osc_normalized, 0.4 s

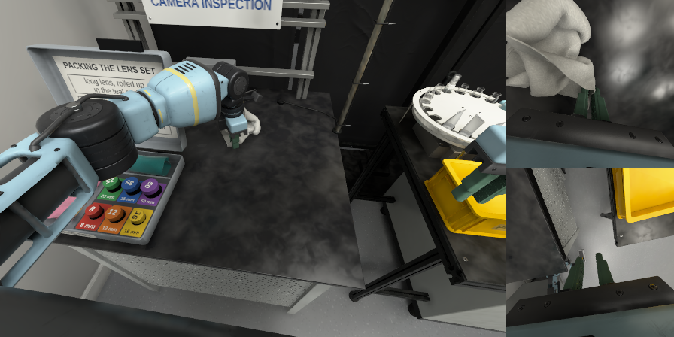R 444 -325 174, -1 0 -100, 0 -100 0, 23. L 678 135 13, 3 1 -100, -85 -53 -3, 8. Base. Head 8 50. Camera 203 10 468, 64 9 -76, 14 -99 0

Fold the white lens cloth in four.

[0.000, 0.000, 0.000, 0.000, 0.000, 0.000, 0.58, 0.020, 0.009, 0.001, 0.002, 0.002, 0.002, 0.88, 0.000, 0.000, 0.000, 0.000, 0.000]
